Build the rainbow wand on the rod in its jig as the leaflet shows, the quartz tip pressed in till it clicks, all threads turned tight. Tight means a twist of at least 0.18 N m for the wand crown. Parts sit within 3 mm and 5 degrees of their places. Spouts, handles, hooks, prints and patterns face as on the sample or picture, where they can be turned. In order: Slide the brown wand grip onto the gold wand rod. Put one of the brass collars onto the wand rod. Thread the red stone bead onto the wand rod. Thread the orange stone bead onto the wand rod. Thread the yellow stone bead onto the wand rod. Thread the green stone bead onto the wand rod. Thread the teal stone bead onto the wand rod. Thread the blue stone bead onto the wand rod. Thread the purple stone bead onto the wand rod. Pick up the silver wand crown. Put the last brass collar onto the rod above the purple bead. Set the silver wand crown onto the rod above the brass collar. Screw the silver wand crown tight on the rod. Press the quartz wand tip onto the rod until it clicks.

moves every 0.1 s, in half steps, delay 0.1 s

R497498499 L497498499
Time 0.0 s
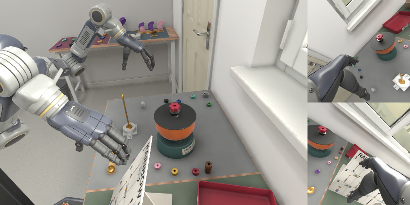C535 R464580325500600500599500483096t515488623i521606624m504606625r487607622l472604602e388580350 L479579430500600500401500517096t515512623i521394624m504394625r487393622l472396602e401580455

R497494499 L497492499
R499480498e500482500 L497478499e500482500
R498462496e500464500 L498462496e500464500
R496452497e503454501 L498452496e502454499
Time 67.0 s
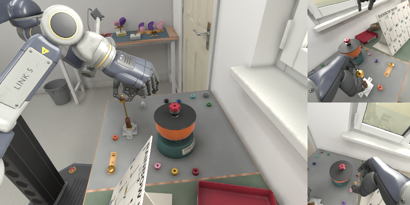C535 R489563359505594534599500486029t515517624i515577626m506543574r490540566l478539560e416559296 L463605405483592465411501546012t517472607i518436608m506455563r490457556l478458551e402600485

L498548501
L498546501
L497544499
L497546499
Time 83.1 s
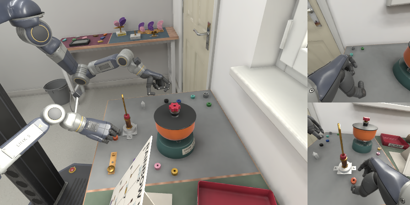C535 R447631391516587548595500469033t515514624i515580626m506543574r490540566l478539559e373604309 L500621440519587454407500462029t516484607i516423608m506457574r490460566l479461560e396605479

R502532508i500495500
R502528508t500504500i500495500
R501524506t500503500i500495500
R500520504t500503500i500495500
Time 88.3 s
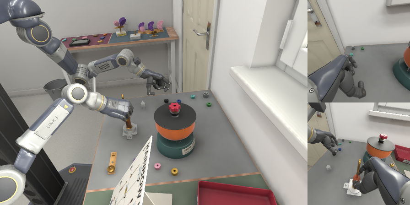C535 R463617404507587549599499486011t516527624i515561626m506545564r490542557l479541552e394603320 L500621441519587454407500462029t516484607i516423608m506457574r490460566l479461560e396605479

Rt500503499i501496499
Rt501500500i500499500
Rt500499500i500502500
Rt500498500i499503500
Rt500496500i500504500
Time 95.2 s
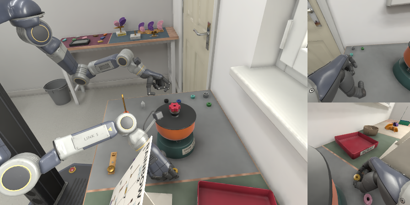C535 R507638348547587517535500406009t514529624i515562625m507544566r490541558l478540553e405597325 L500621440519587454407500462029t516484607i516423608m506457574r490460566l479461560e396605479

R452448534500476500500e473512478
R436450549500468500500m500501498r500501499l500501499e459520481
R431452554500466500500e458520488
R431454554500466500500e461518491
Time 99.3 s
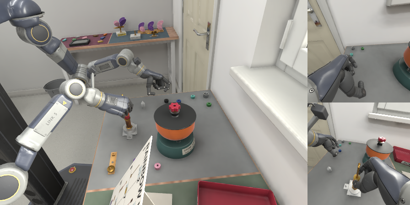C535 R463613405508587548599499486010t515529624i515563625m507545563r490543556l478542551e395602322 L500621441519587454407500462029t516484607i516423608m506457574r490460566l479461560e396605479

Rt500498500i500501500
Rt500497500i500502500
Rt500497500i500504500
Rt500493500i500508500m500500502r500499502l500499501
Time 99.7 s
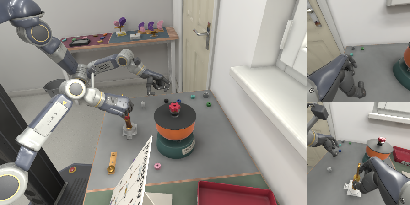C535 R463613405508587548599499486014t515526624i515565625m507545563r490543556l478542551e395602322 L500621441519587454407500462029t516484607i516423608m506457574r490460566l479461560e396605479

Rt500490500i500511500m500499506r501497503l501498505
Ri500509500r500498506l501499504
Rm500500506r500499504l501498504
Ri500502500m500500506r500500503l501499504
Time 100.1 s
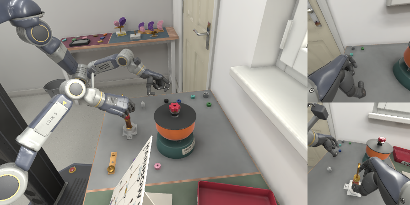C535 R463613405508587548599499486028t515517624i515576625m507544569r490540561l478540555e395602322 L500621441519587454407500462029t516484607i516423608m506457574r490460566l479461560e396605479

Ri500501500r500500502l501499504
Rr500500502
Rr500500502
Rr500500502l500500501
R496488493r500500502
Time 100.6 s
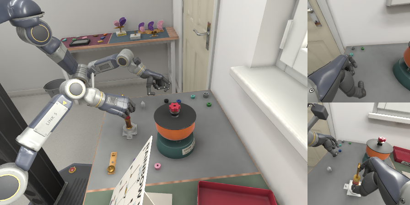C535 R463613405508587548599499486030t515516624i515577625m507544574r490540564l479539559e395602322 L500621441519587454407500462029t516484607i516423608m506457574r490460566l479461560e396605479

R495468482r500500502
R489452465500494500500
R481444451497488499500e503484462
R470444439494480501500
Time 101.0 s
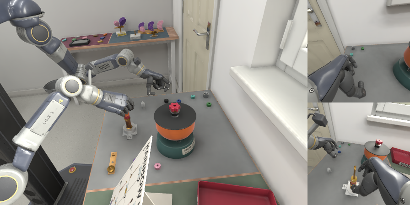C535 R461606399506587548599499489030t515516624i515577625m507544574r490540566l479539559e396600317 L500621441519587454407500462029t516484607i516423608m506457574r490460566l479461560e396605479

R462448432491470500500
R458450427491466500500
R455452427491466500500
R456452428493466499500e479470443
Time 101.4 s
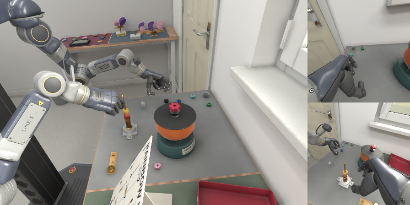C535 R453594384497590543599498511030t515516624i515577625m507544574r490540566l479539559e392596306 L500621440519587454407500462029t516484607i516423608m506457574r490460566l479461560e396605479

R457452430494466501500
R461458439492470502500
R470466450494474501500
R479478468496484500500
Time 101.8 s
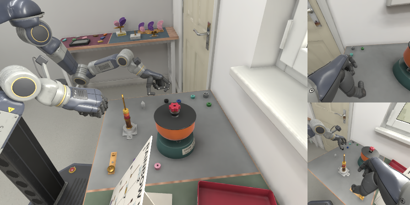C535 R444585370488592536594499533030t515516624i515577625m507544574r490540566l479539559e389590296 L500621440519587454407500462029t516484607i516423608m506457574r490460566l479461560e396605479

R491490487498494501500
hold
hold
hold
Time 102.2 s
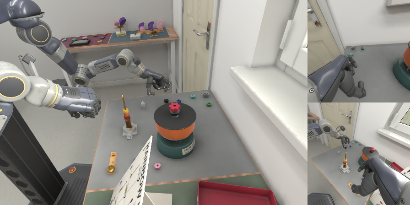C535 R442583367486593535592500538030t515516624i515577625m507544574r490540566l479539559e388589295 L500621440519587454407500462029t516484607i516423608m506457574r490460566l479461560e396605479

hold
B501500500
B508498500
B520494500
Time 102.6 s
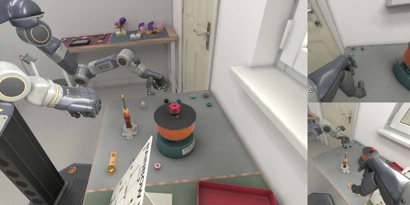C535 R443583367486593534592500538030t515516624i515577625m507544574r490540566l479539559e390589295 L500620440519587454407500462029t516484607i516423608m506457574r490460566l479461560e397605479

B533490500
B542488500
B546487499
B544488499
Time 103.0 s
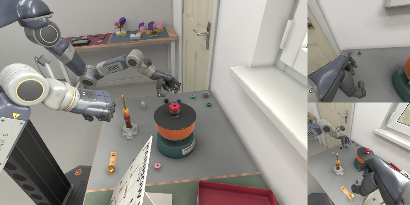C535 R460583359486593535593500538030t515516624i515577625m507544574r490540566l479539559e406589287 L518621433519587454407500462029t516484607i516423608m506457574r490460566l479461560e414605472

B535490500
B523494500
hold
hold
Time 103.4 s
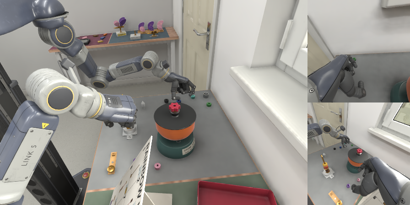C535 R471583354485593535593500538030t515516624i515577625m507544574r490540566l479539559e416589283 L528621428518587454407500462029t516484607i516423608m506457574r490460566l479461560e424605467

hold
hold
hold
hold
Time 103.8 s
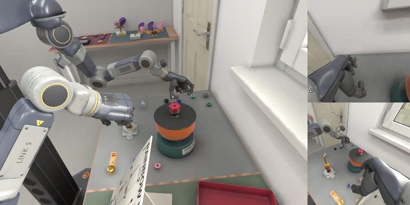C535 R470583355486593535593500538030t515516624i515577625m507544574r490540566l479539559e415589283 L527621428519587454407500462029t516484607i516423608m506457574r490460566l479461560e423605467

hold
hold
hold
hold
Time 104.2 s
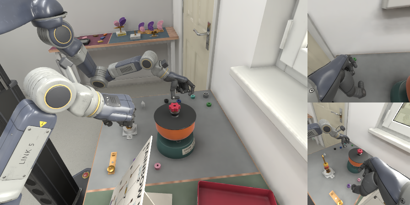C535 R470583355486593535593500538030t515516624i515577625m507544574r490540566l479539559e416589283 L527621428519587454407500462029t516484607i516423608m506457574r490460566l479461560e424605467

hold
Lt501501504i499497506
Lt503509512i498488514
Lt500518516i499478516
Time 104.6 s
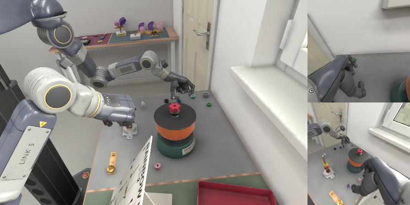C535 R470583355486593535593500538030t515516624i515577625m507544574r490540566l479539559e416589283 L527621428519587454407500462033t517486611i515418614m506457574r490460566l479461560e424605467

Lt498524512i500477509
Lt498519505
Lt501511501i501494500
Lt500504500
